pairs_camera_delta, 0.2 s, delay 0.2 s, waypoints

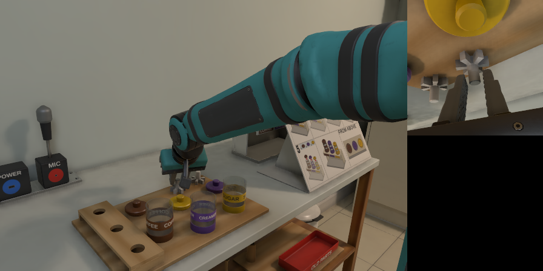R -70 120 871, -20 60 77, -95 8 -31, 21. Camera 1249, 2 -95 -31

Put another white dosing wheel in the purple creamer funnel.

position x=+1 y=-9 z=-2 rotation rx=-0.2 ry=+0.2 rz=-0.3 grip=-21
